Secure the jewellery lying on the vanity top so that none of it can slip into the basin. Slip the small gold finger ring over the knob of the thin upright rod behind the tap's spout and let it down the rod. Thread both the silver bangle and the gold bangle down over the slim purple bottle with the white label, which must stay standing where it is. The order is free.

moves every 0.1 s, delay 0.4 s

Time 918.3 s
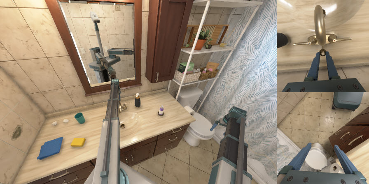C536 R661676350500600500410500543080e644614332 L442676448500600500406500467019e447614423

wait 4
L500502500
R500499501 L500500500
R500497501 L500498500
hold
hold
hold
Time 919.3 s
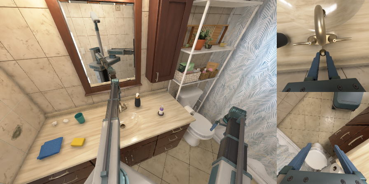C536 R661676350500600500410500543080e644614332 L442676448500600500406500467019e447614423

hold
L500500500500500500514
hold
hold
hold
hold
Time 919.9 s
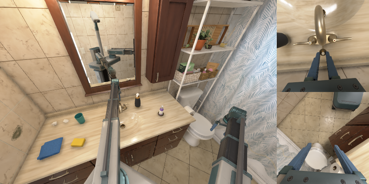C536 R661676350500600500410500543080e644614331 L442676448500600500406500467019e447614422

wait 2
R499503499e500503500 L500503499e499503499
R499506499e500506500 L500506499e499506499
R500507500e500506500 L500506499e499506499
R500503500
hold
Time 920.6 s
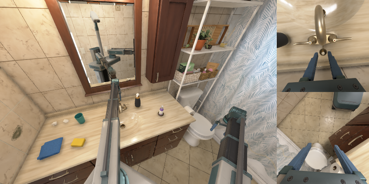C536 R661676350500600500410500543080e644614331 L442676448500600500406500467033e447614423

hold
L500500500500500500477
hold
hold
hold
hold
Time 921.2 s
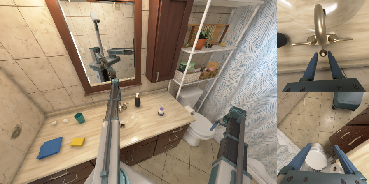C536 R661676350500600500410500543080e644614331 L442676448500600500406500467033e447614423

hold
hold
L501500499
hold
hold
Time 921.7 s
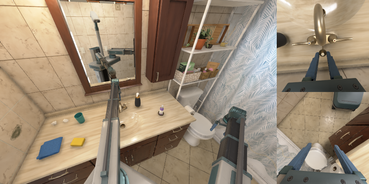C536 R661676350500600500410500543080e644614331 L442676448499600500406499467025e447614423

R500501499
R500502499 L501502499
hold
R500502500
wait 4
L501502500
hold
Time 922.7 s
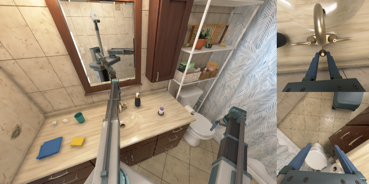C536 R661676350500600500410500543080e644614332 L442676448499600500406499467025e447614423

hold
hold
R500502500
hold
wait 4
L501501500
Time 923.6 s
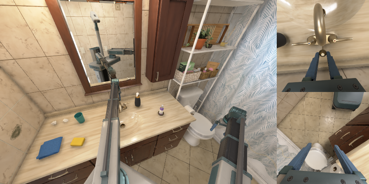C536 R661676350500600500410500543080e644614332 L442676448499600500406499467025e447614423

hold
hold
hold
hold
L501502500
hold
hold
hold
R500502500
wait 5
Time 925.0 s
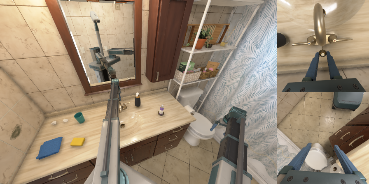C536 R661676350500600500410500543080e644614332 L442676448499600500406499467025e447614423

hold
hold
hold
hold
L501501500
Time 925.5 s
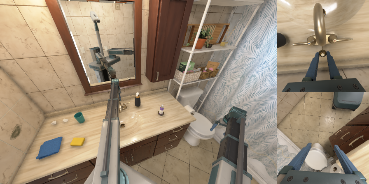C536 R661676350500600500410500543080e644614332 L442676448499600500406499467025e447614423

hold
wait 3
R500502500 L501502500
hold
hold
hold
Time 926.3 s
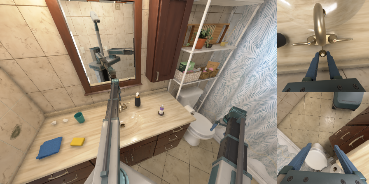C536 R661676350500600500410500543080e644614332 L442676448499600499406499467025e447614423

hold
hold
hold
hold
hold
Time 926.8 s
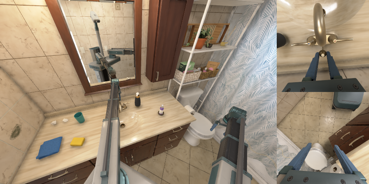C536 R661676350500600500410500543080e644614332 L442676448499600499406499467025e447614423

hold
hold
hold
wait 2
R500502499 L501502501
R500506499e500505500 L501505501e500505499
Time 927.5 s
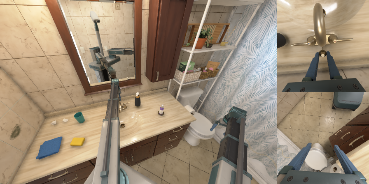C536 R661676350500600500410500543080e644614331 L442676447500600499406499467025e447614423

R500509500e500509500 L501509501e500509499
R500509500e500508500 L500509500e500508499
hold
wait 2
L499500500
L499500501
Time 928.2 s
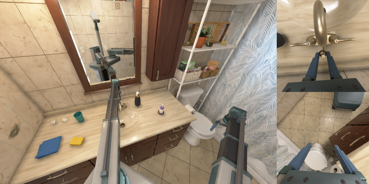C536 R661676350500600500410500543080e644614331 L442676448500600500406500467025e447614423

L499500501
hold
hold
hold
R499505500e500504500 L500505500e500504500
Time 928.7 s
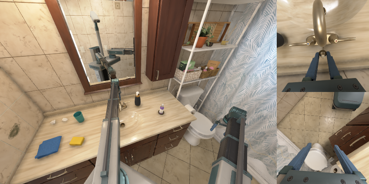C536 R661676350500600500410500543080e644614331 L442676448500600500406500467025e447614423

R499513500e500512500 L500513500e500512500
R500522500e500520500 L500521499e500520499
R500527499e500523500 L500527499e500523499
R500530499e500523500 L500530499e500523499
R500529499e500523500 L500529500e500523500
R500528500e500523500 L500528500e500523500
R500523499e500522500 L500523499e500522500
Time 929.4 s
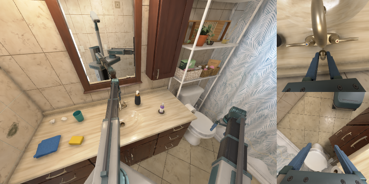C536 R661676350500600500410500543080e644615331 L442676448500600500406500467025e447615423

R500514499e500514500 L500514499e500514499
hold
hold
hold
hold
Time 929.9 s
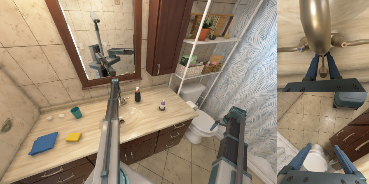C536 R661676350500600499410500543080e644614331 L442676448500600500406500467025e447614423

L500500499500500500510
L500500499500500500509
hold
hold
hold
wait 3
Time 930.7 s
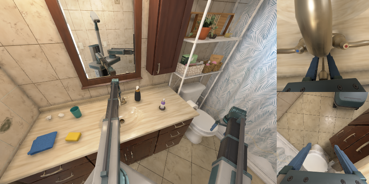C536 R661676350500600500410500543080e644614331 L442676448500600500406500467030e447614423

R500499500 L500499500
R500496500e500496500 L500496500e499496500
R499491500e500491500 L500491499e499491499
R499485499e500485500 L499485499e499485499
R500479499e500480500 L499479499e499480499
R500474499e500477500 L500474500e500477500
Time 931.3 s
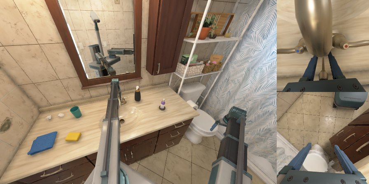C536 R661676350500600500410500543080e644613331 L442676448500600500406500467034e447613423

R500471499e500477500 L500470500e500477499
R500471499e500477500 L500471499e500477499
R500470500e500477500 L500470499e500477499
R500471500e500477500 L500471499e500477499
R500471500e500477500 L500471500e500477499
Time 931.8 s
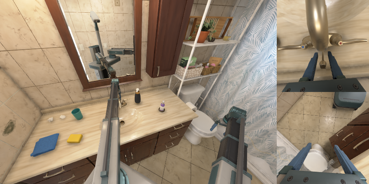C536 R661676350500600499410500543080e644612331 L442676448500600500406500467034e447612423

R500470499e500477500 L500470499e500477499
R500471499e500477500 L500471499e500477499
R500471499e500477500 L500471499e500477499
R500471499e500477500 L500470500e499477500
R499472499e500477500 L500472500e499477500
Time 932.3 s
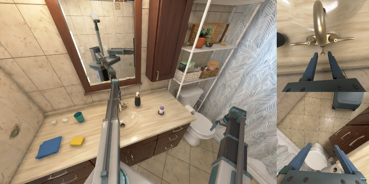C536 R661676350500600500410500543080e644612331 L442676448500600500406500467034e447612423

R499470499e500477500 L500470499e499477499
R500471500e500477500 L500471499e499477499
R500471500e500477500 L500471499e499477499
R500471499e500477500 L500471500e499477499
R500473499e500477500 L499473499e499477499
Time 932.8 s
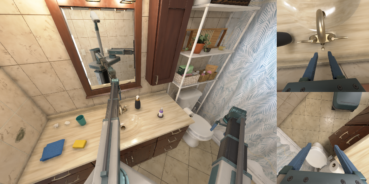C536 R661676350500600499410500543080e644612331 L442676448500600500406500467034e447612423

R500478499e500477500 L500477499e499477499
R500485499e500484500 L500484499e500484499
R500494499
R500500500
hold
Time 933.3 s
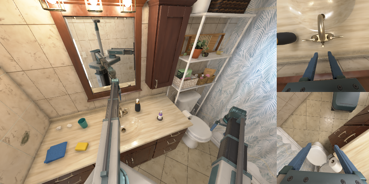C536 R661676350500600499410500543080e644612331 L442676448500600500406500467034e447612423

hold
hold
hold
hold
hold
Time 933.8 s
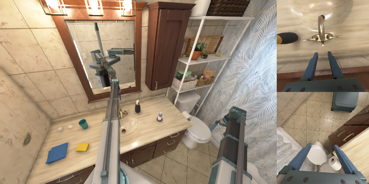C536 R661676350500600500410500543080e644614331 L442676448500600500406500467034e447614423

hold
hold
hold
hold
hold
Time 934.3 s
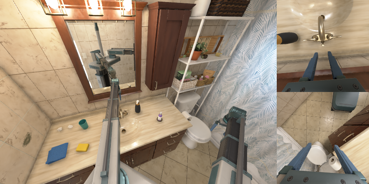C536 R661676350500600500410500543080e644614331 L442676448500600500406500467034e447614423

hold
hold
hold
hold
hold
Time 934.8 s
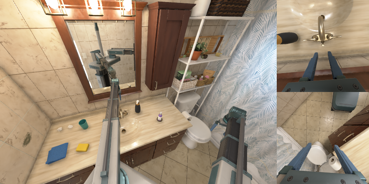C536 R661676350500600500410500543080e644614331 L442676448500600500406500467034e447614423

done
